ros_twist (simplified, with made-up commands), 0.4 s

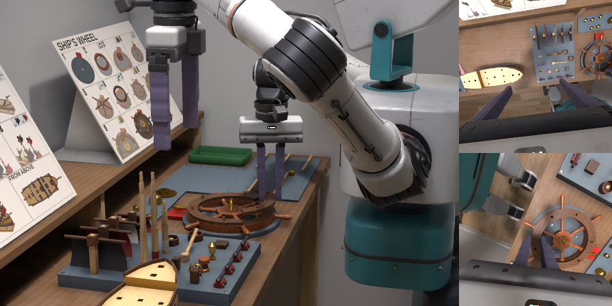R 315 -114 54, 0 0 -100, 96 28 0, 23. L 380 290 289, 0 0 -100, 0 -100 0, 128. Base. Camera 1 1392 584, 25 -93 -27, -97 -26 -1

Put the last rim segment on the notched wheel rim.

right_twist: {linear: {x: 0.002, y: -0.002, z: -0.019}, angular: {x: -0.02, y: 0.02, z: 0.00}}
right_gripper: {position: 0.000}
left_twist: {linear: {x: 0.000, y: 0.000, z: 0.000}, angular: {x: 0.00, y: 0.00, z: 0.00}}
left_gripper: {position: 0.128}
cmd_vel: {linear: {x: 0.000, y: 0.000}, angular: {z: 0.000}}
